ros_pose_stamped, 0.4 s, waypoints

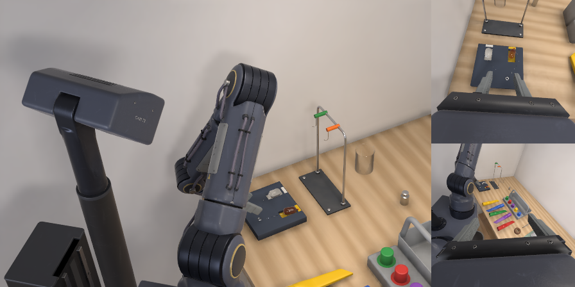R 305 -79 468, 3 85 -52, 93 16 31, 110. L 42 552 75, 51 43 -75, 64 -76 0, 47. Camera 424 -667 1381, -27 71 -65, 96 28 -9
right_pose: {position: {x: 0.3047, y: -0.0785, z: 0.4678}, orientation: {x: -0.501, y: -0.714, z: -0.409, w: 0.268}}
right_gripper: {position: 0.1100}
left_pose: {position: {x: 0.0421, y: 0.5523, z: 0.0746}, orientation: {x: -0.878, y: -0.320, z: -0.335, w: 0.122}}
left_gripper: {position: 0.0467}

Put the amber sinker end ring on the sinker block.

right_pose: {position: {x: 0.3045, y: -0.0794, z: 0.4678}, orientation: {x: -0.501, y: -0.714, z: -0.409, w: 0.269}}
left_pose: {position: {x: 0.0243, y: 0.5277, z: 0.1420}, orientation: {x: -0.878, y: -0.320, z: -0.335, w: 0.121}}
left_gripper: {position: 0.0716}
